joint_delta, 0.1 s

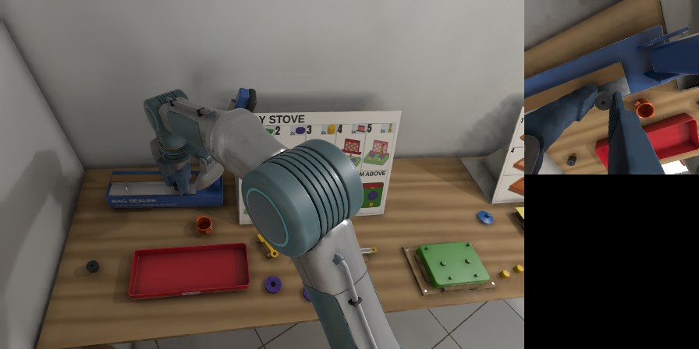R joints 3 40 76 1 64 -110, 678 -28 84, -1 1 -100, -96 -30 0, 24. Torso joints 56. Base. Camera 219 172 752, 43 -46 -78, -65 -76 9

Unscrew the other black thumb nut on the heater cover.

R500497504496493432515 B500500500
